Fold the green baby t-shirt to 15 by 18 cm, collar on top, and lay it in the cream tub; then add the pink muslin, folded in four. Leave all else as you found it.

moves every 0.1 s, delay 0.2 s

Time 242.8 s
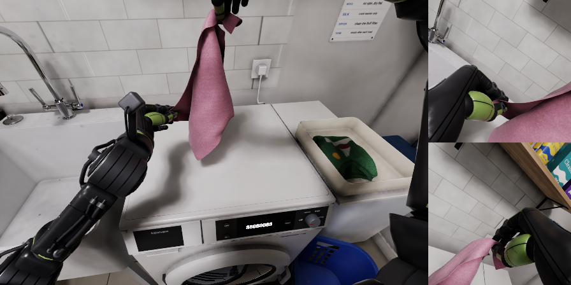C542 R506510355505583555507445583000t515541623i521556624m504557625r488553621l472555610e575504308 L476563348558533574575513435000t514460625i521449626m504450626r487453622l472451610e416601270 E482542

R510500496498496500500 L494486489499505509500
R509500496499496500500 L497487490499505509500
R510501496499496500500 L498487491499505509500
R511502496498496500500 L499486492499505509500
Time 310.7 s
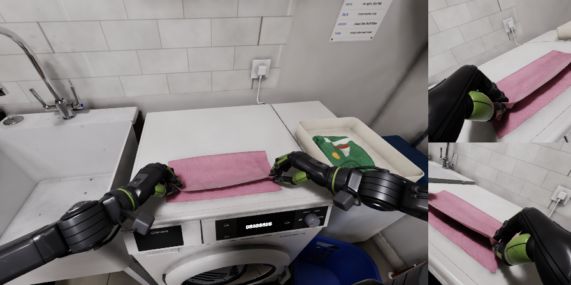C542 R547605331448582523462454580000t515544622i521555625m504554624r488551622l472553609e632554251 L477606323544583535484546413000t510459624i521451625m504448627r487453622l472451610e384588248 E482542

R499501499500500500500 L499501499
R499500500
hold
hold
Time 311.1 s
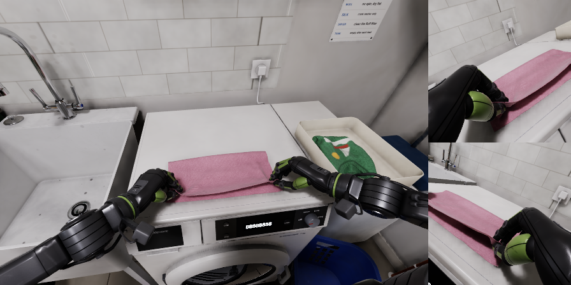C542 R547607330447582523462453579000t515544622i521555625m504554624r488551622l472553609e632556249 L477608321544582536484547413000t510459624i521451625m504448627r487453622l472451610e386595244 E482542

L499499500
R499500500 L499499501
R499500501
hold
hold
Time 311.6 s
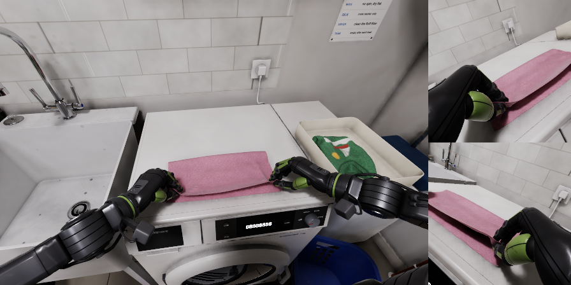C542 R547608330447582523462453580000t515544622i521555625m504554624r488551622l472553609e632556249 L477608322544582536485547413000t510459624i521451625m504448627r487453622l472451610e386594244 E482542

hold
R499499500 L499499501
R499499501t501505498i499495498m500500501r500501500l500501500 L500499502t506486496i499506498m500506497r500499500l500499500
R498499502t500498500i499500499m500503501r500505500l500505501 Lt505496498i500498500m500499498r500493500l499492501
R498498502t500489502i500506500m500507501r500510500l500509500 L500499501t505501499i500494500m501497498r500492500l500491501
R498498501t500488502i500507500m500508501l500508500 L500499502t505509500i500486501m501490499r500489500l500489500
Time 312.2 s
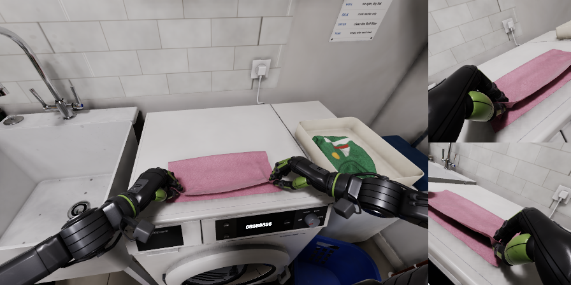C542 R547608330447582523462453580000t515544622i521555625m504554624r488551622l472553609e632556250 L477608322544582536485547413000t510459625i521451625m503448627r487453622l472451610e387594245 E482542

R498499501t500489502i500507501m500506501r500508500l500507500 L500499502t505505500i500491499m501495499r500495500l500495499
R498499501t500493500i500505500m500505500r500505500l500506500 L500499501t502510500i500489499m500491500r500491500l501495499
R498498501t500494500i500505500m500505500r500506500l500506500 L500498501t500506500i500495499m500495500l501494499
R498498501l500505500 L500498501t499507500i500494500m500493500r500492500l500492500
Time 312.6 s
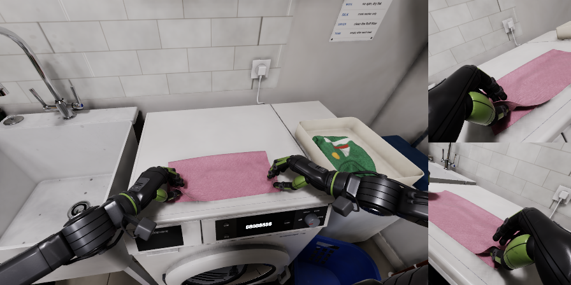C542 R546607331447582523462453579014t515533624i521562625m504562625r488561622l472563609e632556251 L477608323544582536485547413009t515465624i521441626m504441625r487442622l472440610e387594245 E482542

R498498501t500495500i500505500m500505500r500505500l500505500 L499498501t499506500i500495500m500494500r500493500l500492500
R499498501t500497500i500503500m500503500 L499498501l500494500
R499497501t500496500i500504500m500504500r500505500l500505500 Lt500505500i500495500m500495500r500495500l500494500
Rm500503500r500503500 L500498500
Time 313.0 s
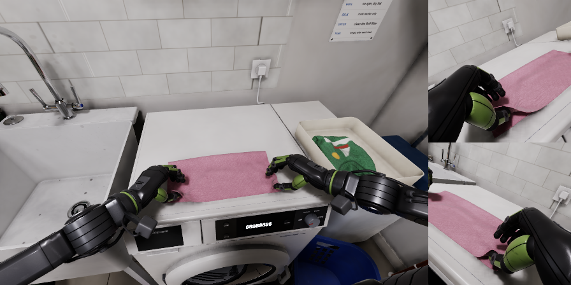C542 R546607331447582523462453580026t515526624i521567625m504567625r488568622l472570609e632557251 L478607324544582536484547413024t515473624i521433625m504433625r487433622l472431609e387594246 E482542

R499498499i500502500 Ll500498500
R500498497 L499498497
R501497495 L498497494
R503496492 L497497491
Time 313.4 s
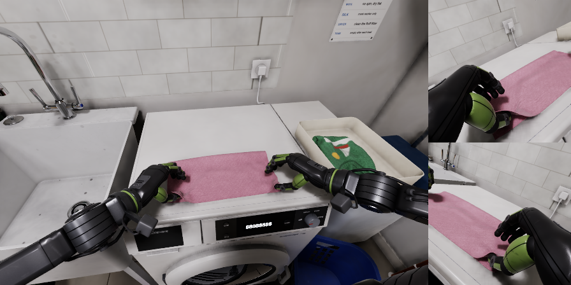C542 R546606332447582523462453580034t515523624i521571625m504571625r488572622l472574609e632556252 L478607324544582536485547413034t515477624i521429625m504428625r487428622l472426609e387594247 E482542

R506496489 L496497488
R506496488 L496497486
R506496489 L496496487
R505495491 L496495490
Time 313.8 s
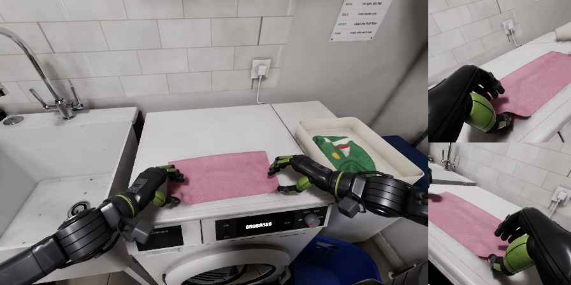C542 R548605329447582523462453580034t515523624i521571625m504572625r488572622l472574609e632553248 L477606320544582536485547413034t515478624i521428625m504428625r487428622l472426609e386594244 E482542

R504495494t500499500i500501500m500501500r500501500 L496495493t500501500r500499500l500499500
R503492498 L496493496
R503488501t500498500i500501500m500501500r500501500l500501500 L497489499t500502500i500499500m500499500r500499500l500499500
R502484502i500501500r500501500 L497483500
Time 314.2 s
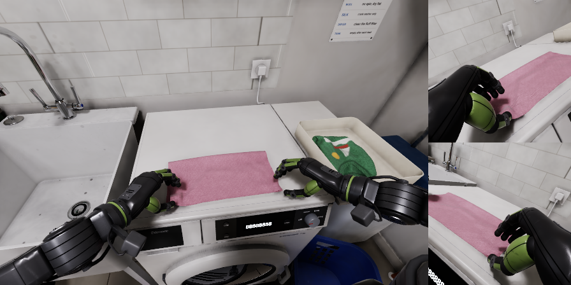C542 R550603325447582523462453579034t515523624i521572625m504572625r488572622l472574609e631547244 L476604316544582536485547413034t515478624i521428625m504428625r487428622l472426609e384592241 E482542

R501480502t501498500i500501500m500501500r500501500l500502500 L496479500i500498500m500498500r500499500l500499500
R501475502i500501500r500501500 L496476501
R501473502i500501500m500501500r500501500 L496474501t500501500r500499500l500498500
R501472502t500499500m500501500r500501500 L497472501r500499500
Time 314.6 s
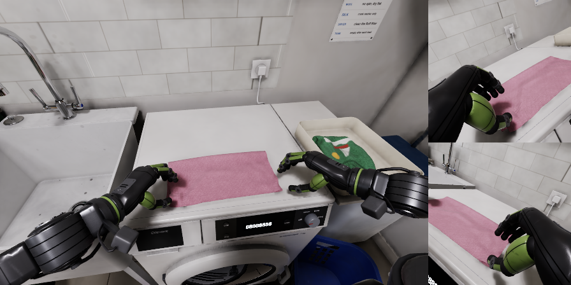C542 R552597325448582523461453579037t515521624i521573625m504573625r488573622l472575609e630538243 L474597315544582536485547413037t515479624i521427625m504427625r487427622l472425609e382588243 E482542

R501472502500501501500t500498500i500502500m500502500r500502500l501501500 L497472501t500502500i500499500m500499500r500498500
R501473502i500501500 L498473502
R500476502i500501500l500502500 L498476502i500498500m500498500l500499500
R500480502i500501500l500501500 L498480501
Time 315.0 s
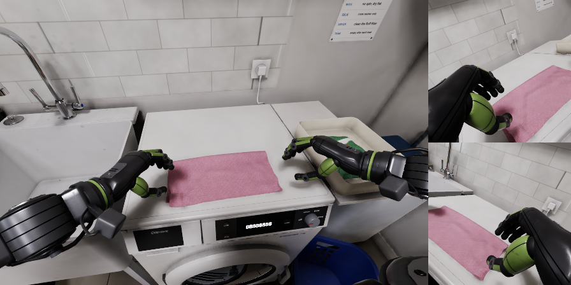C542 R552585326448582523462453580040t515519624i521574625m504574626r488575622l472577609e626524242 L473585316544582536485547413039t515480624i521426625m504426625r487425622l472423609e381581247 E482542

R500484502 L498485501
R499491501 L498491501
R499497500
hold
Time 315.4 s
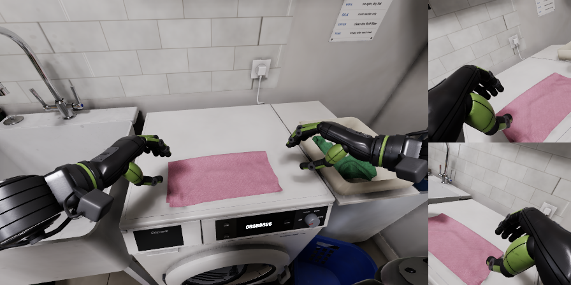C542 R553576327447582523462453580042t515518624i521576625m504575626r488576622l473578609e621514240 L473577317544582536485547413042t515481624i521424625m504424625r487424622l472422609e380576251 E482542

hold
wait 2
L500500499500501500500
L501501498499501499500
L503501497497501497500
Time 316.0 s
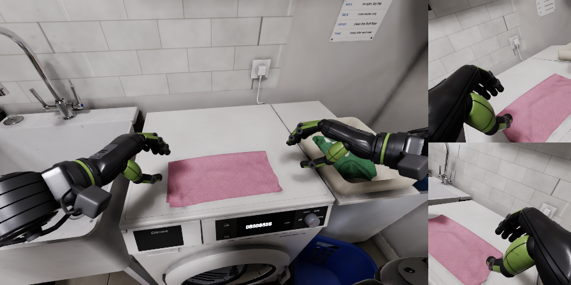C542 R553575327447582523462453580042t515518624i521576625m504575626r488576622l473578609e621514240 L473576317544582536485547413042t515481624i521424625m504424625r487424622l472422609e380575251 E482542

L506501496495502496500
L507502494494503495500e499497501
L509503492493504493500e500497500
L511503490491504492500e500499501
